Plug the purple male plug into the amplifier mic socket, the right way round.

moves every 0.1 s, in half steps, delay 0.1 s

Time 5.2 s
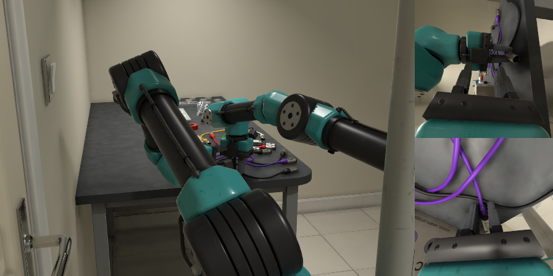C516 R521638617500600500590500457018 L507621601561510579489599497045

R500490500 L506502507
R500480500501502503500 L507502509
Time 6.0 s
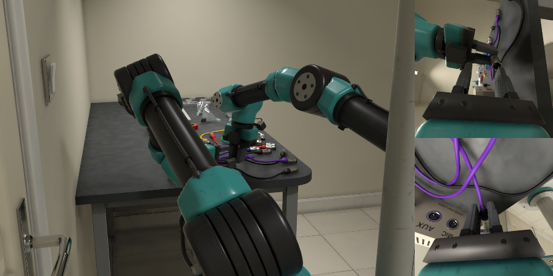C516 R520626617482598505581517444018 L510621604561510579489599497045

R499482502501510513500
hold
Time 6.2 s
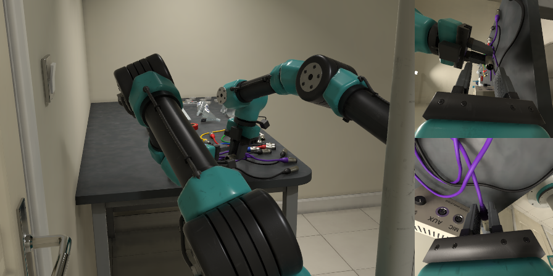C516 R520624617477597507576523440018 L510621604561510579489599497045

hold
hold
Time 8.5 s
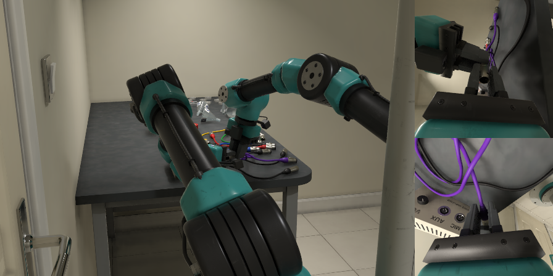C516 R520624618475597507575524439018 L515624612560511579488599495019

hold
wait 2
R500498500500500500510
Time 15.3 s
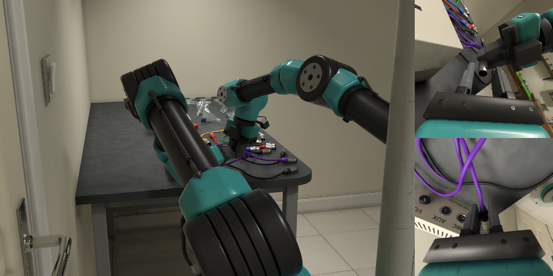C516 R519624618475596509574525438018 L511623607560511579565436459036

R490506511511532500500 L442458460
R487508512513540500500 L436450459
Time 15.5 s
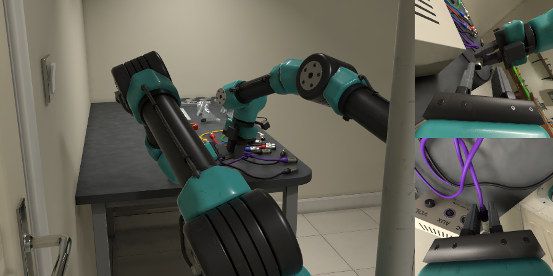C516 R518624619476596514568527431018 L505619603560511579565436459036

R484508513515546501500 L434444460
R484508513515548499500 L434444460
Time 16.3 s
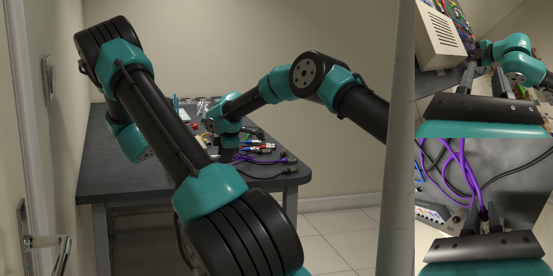C516 R511627624492591541518542411018 L482600589560511579565436459036

R496500500
R498500499
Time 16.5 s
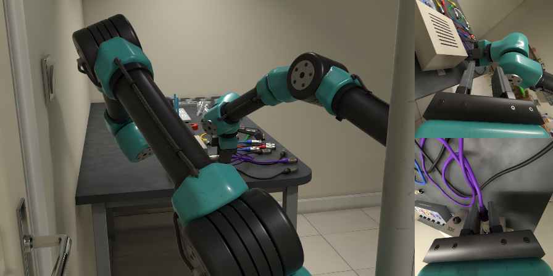C516 R510628624493590542517543411018 L482599589560511579565436459036

hold
hold
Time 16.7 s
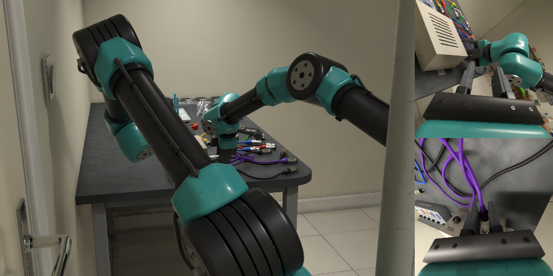C516 R510628624493590542517543411018 L482599589560511579565436459036

hold
hold
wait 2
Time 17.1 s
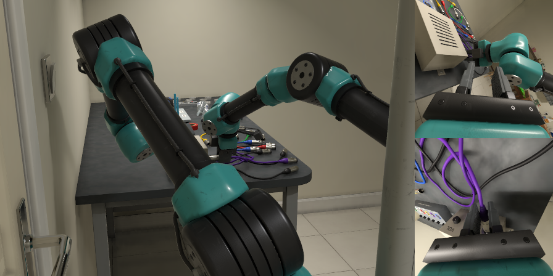C516 R510628624493590542517543411018 L482599589560511579565436459036

hold
R498500499
hold
R494498498
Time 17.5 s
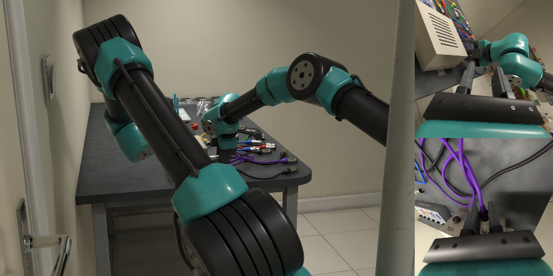C516 R510628624493590542517543411018 L482599589560511579565436459036

R492498499
R492500499
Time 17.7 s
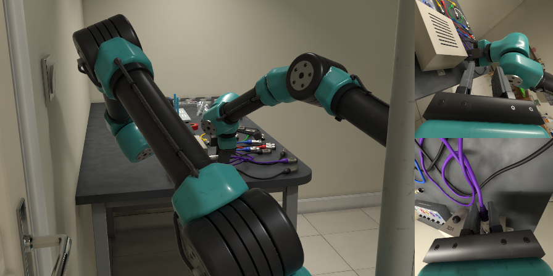C516 R509628624493590542517543411018 L482599589560511579565436459036

R492500499
R490500498
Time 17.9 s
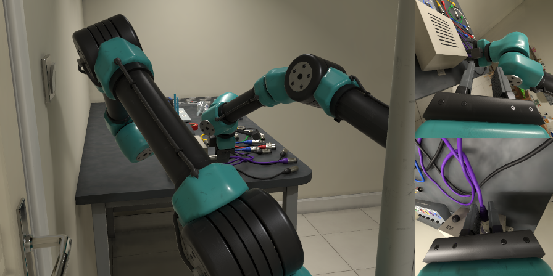C516 R509628624493590542517543411018 L482599589560511579565436459036

R490500498
R492500499
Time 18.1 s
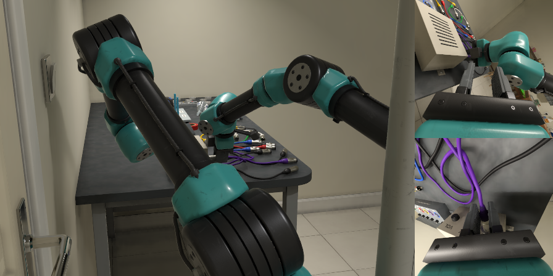C516 R507628624493590542517543411018 L482599589560511579565436459036

R492500499
hold
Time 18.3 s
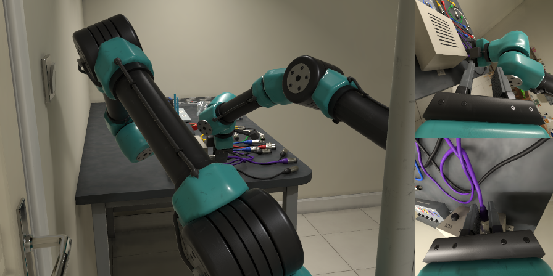C516 R507628624493590542517543411018 L482599589560511579565436459036

hold
hold
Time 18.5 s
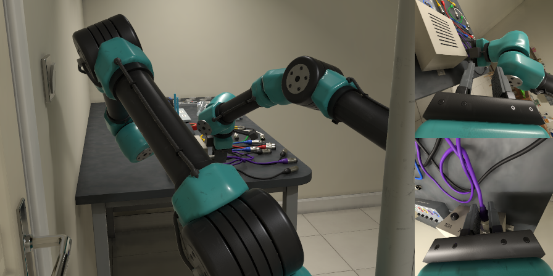C516 R507628623493590542517543411018 L482599589560511579565436459036

R496500499
R492500497
R489500496
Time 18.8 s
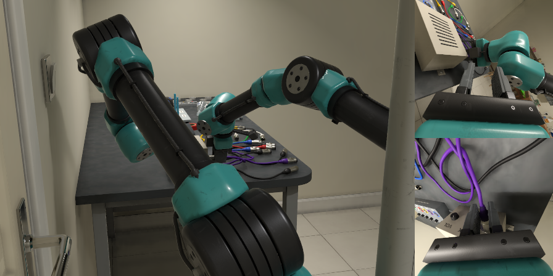C516 R507628623493590542517543411018 L482599589560511579565436459036

R486500497
R484500496499500502500
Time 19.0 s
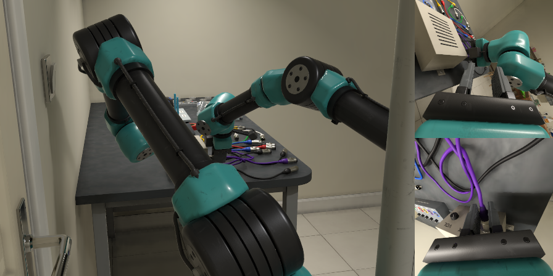C516 R506628623494590542517543411018 L482599589561511579565436459036

R482500496
R483500494
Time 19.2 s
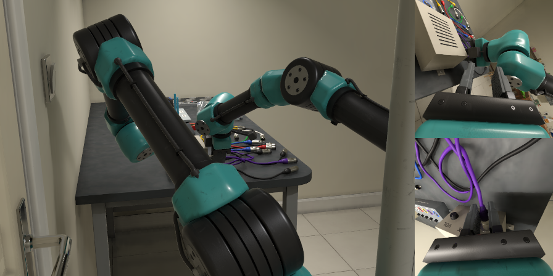C516 R505628623493591542517542411018 L482599589560511579565436459036

R487500495
R485500494
hold
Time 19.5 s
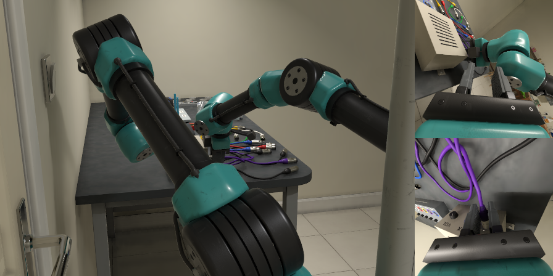C516 R505628623494590542517543411018 L482599589560511579565436459036

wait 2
R489500496
R491500497
R494500498
R498500499
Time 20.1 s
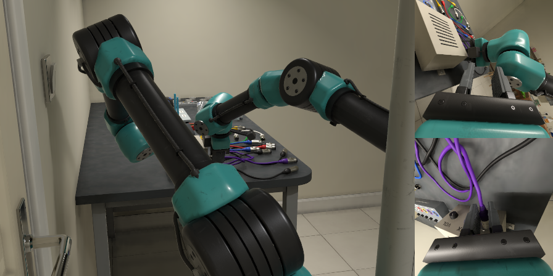C516 R505628623494590542517543411018 L482599589560511579565436459036

R500500500 L500500500
R500500500
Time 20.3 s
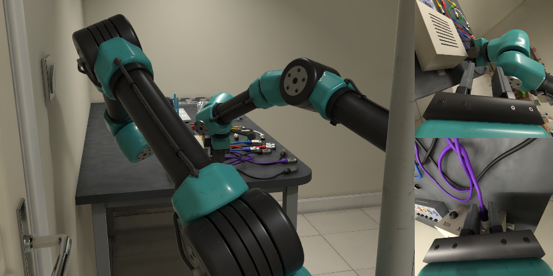C516 R505628623494590542517543411018 L482599589560511579565436459036

R500500500
L500500500
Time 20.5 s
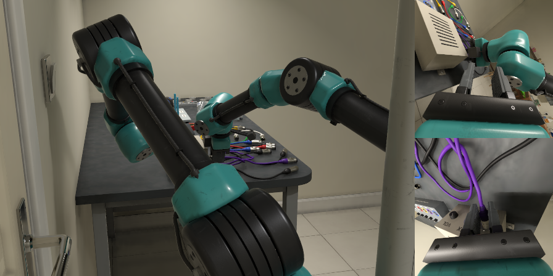C516 R505628623493590542517543411018 L482599589560511579565436459036

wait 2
R502500501
R502500501500500500510
R502500501500500500508
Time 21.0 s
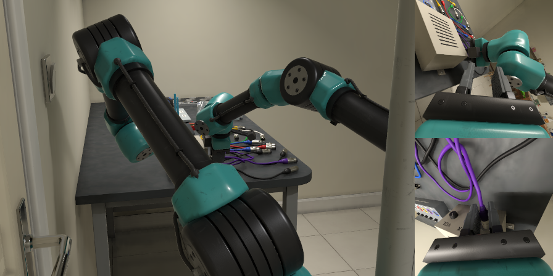C516 R505628623493590542517543411018 L482599589561511579565436459036

hold
hold
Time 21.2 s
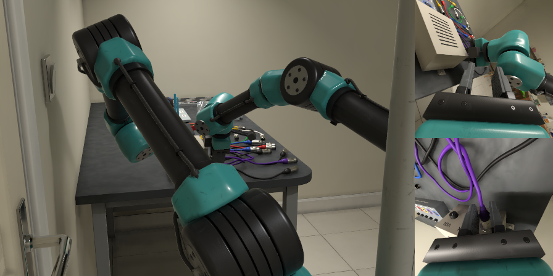C516 R505628623493590542517543411026 L482599589561511579565436459036

R500498500500500500524 L500500500
R501494498
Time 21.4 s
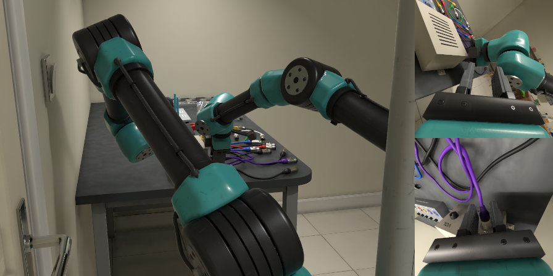C516 R505628623493590542517543411026 L482599589561511579565436459036

R502488494
R510476491
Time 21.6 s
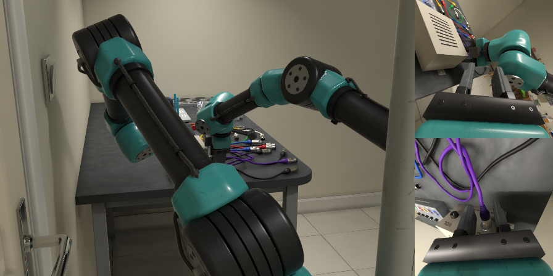C516 R505627623493590542517543411039 L482599589560511579565436459036

R518462487
R529446485
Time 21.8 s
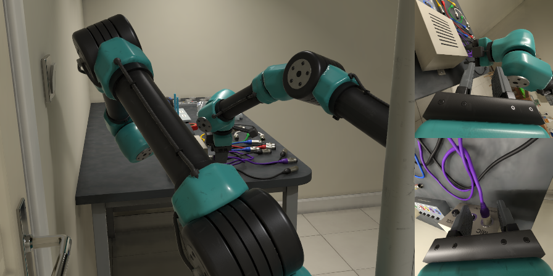C516 R507624622493590542517543411050 L482599589560511579565436459036

R540438485
R552432487
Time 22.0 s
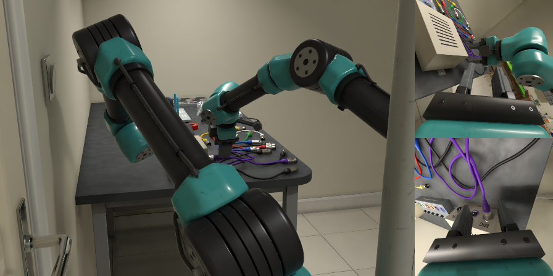C516 R510617620493590542517543411050 L482599589560511579565436459036

R555432489
R553434490
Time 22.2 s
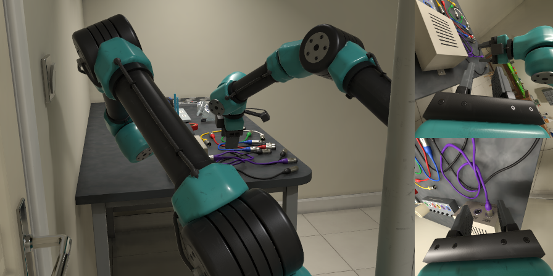C516 R516610619493590542517543411050 L482599589560511579565436459036

R544446491
R532462495
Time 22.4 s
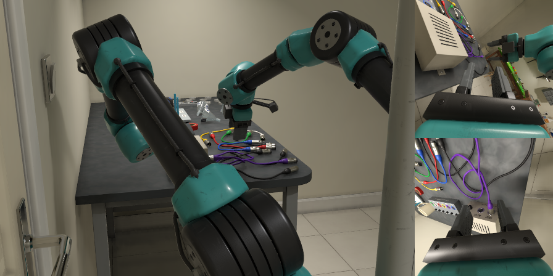C516 R522603618493590542517543411050 L482599589561511579565436459036

R520476497
R509490499
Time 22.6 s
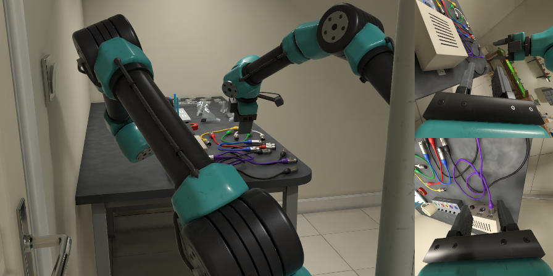C516 R525599617493590542517543411050 L482599589560511579565436459036

hold
R500500500
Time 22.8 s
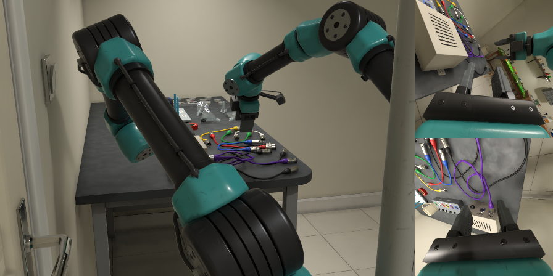C516 R526598617493590542517543411050 L482599589560511579565436459036

hold
hold
